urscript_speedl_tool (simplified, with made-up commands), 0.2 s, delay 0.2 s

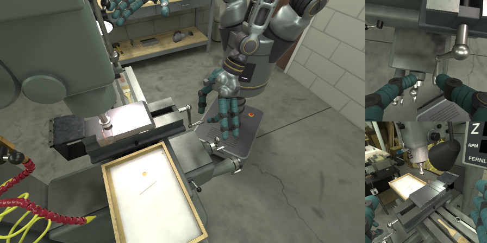R -188 305 849, -23 28 -93, -95 13 27, 202, tips 0 -119 232, 37 116 235, 0 116 235, -37 116 235. L 104 663 588, -37 90 -21, -52 -1 86, 39, tips 0 35 232, 37 -164 207, 0 -32 234, -37 -164 207. Camera 1671, -1 77 63, 100 2 0

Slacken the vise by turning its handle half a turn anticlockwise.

right: speedl(in_tool([0.000, -0.001, -0.002, 0.00, 0.00, 0.00]), a=5)
right: rq_move(0)
right: set_thumb([0.000, 0.000, 0.000])
right: set_index([0.000, 0.000, 0.000])
right: set_middle([0.000, 0.000, 0.000])
right: set_ring([0.000, 0.000, 0.000])
left: speedl(in_tool([-0.039, 0.048, 0.107, 0.00, 0.00, 0.00]), a=5)
left: rq_move(213)
left: set_thumb([0.000, 0.008, -0.002])
left: set_index([0.000, -0.002, 0.002])
left: set_middle([0.000, -0.004, 0.000])
left: set_ring([0.000, 0.000, 0.005])
